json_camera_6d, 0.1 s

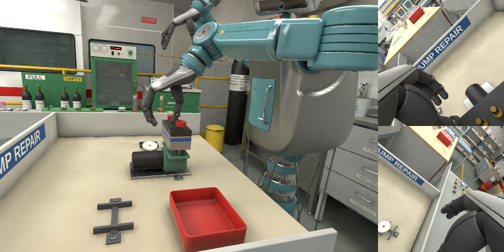R -31 -292 823, -6 97 24, -99 -3 -13, 96, tips 15 -12 123, 21 106 124, 4 106 125. L -63 -16 565, -6 97 24, 96 -1 29, 35, tips 22 -23 124, 24 -72 125, 6 -72 125. Base. Camera 284, 6 -97 -24
{"right": {"position": [-0.031, -0.292, 0.823], "rotation": [0.122, 0.244, -0.962, -0.991, -0.031, -0.133], "gripper": 0.096, "thumb": [0.015, -0.012, 0.123], "index": [0.021, 0.106, 0.124], "middle": [0.004, 0.106, 0.125]}, "left": {"position": [-0.063, -0.016, 0.565], "rotation": [-0.279, -0.248, 0.927, 0.958, -0.007, 0.287], "gripper": 0.035, "thumb": [0.022, -0.023, 0.124], "index": [0.024, -0.072, 0.125], "middle": [0.006, -0.072, 0.125]}, "base": [0.000, 0.000, 0.000]}

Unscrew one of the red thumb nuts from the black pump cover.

{"right": {"position": [-0.031, -0.292, 0.823], "rotation": [0.121, 0.245, -0.962, -0.991, -0.031, -0.133], "gripper": 0.096, "thumb": [0.015, -0.012, 0.123], "index": [0.021, 0.106, 0.124], "middle": [0.004, 0.106, 0.125]}, "left": {"position": [-0.050, -0.010, 0.550], "rotation": [-0.277, -0.247, 0.929, 0.959, -0.006, 0.285], "gripper": 0.035, "thumb": [0.017, -0.023, 0.124], "index": [0.024, -0.072, 0.125], "middle": [0.006, -0.071, 0.125]}, "base": [0.000, 0.000, 0.000]}
